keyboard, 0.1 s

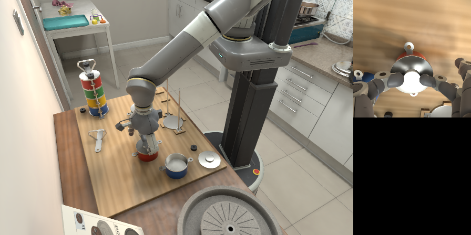R -107 636 590, -2 100 1, -47 -2 88, 27, tips 0 -27 155, 30 95 176, 0 24 158, -30 95 176. Base. Camera 701, 1 64 77, 100 -1 0

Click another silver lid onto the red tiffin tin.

> r5 x16
